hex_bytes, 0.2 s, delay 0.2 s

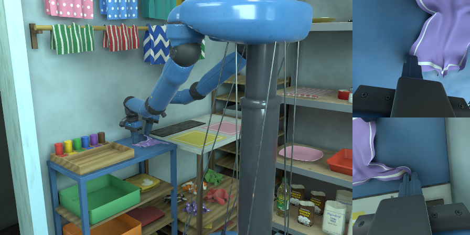R -182 571 1905, -27 94 -21, -73 -6 68, 2. L -234 579 1773, 6 100 6, 73 0 -68, 0. Base. Camera 1323, 0 24 97, 100 1 0

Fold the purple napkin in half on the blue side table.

80E7FD8057F978E7F8FEC7757A97F4800800800FFF800800800
